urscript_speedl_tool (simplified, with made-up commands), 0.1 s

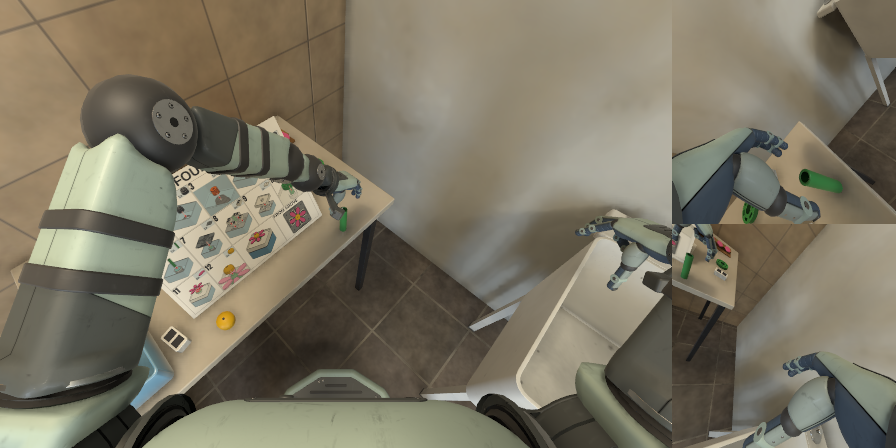R 444 442 217, 0 100 0, 0 0 100, 81, tips 13 -11 103, 20 89 104, 5 90 105, -8 34 56. L 21 580 435, 0 100 1, -70 1 -71, 70, tips 13 2 105, 20 -80 105, 5 -81 105, -8 -34 56. Base. Head 0 57. Camera 701, 0 84 54, 100 0 0

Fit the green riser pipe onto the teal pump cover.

right: speedl(in_tool([0.000, 0.000, 0.000, 0.00, 0.00, 0.00]), a=5)
right: rq_move(0)
right: set_thumb([0.000, 0.000, 0.000])
right: set_index([0.000, 0.000, 0.000])
right: set_middle([0.000, 0.000, 0.000])
right: set_ring([0.000, 0.000, 0.000])
left: speedl(in_tool([-0.011, 0.009, 0.087, -0.01, -0.13, 0.00]), a=5)
left: rq_move(40)
left: set_thumb([0.000, -0.027, 0.000])
left: set_index([0.000, 0.022, 0.000])
left: set_middle([0.000, 0.015, 0.000])
left: set_ring([0.000, 0.000, 0.000])
set_base([0.000, 0.000, 0.00])
set_head([0.00, 0.00])
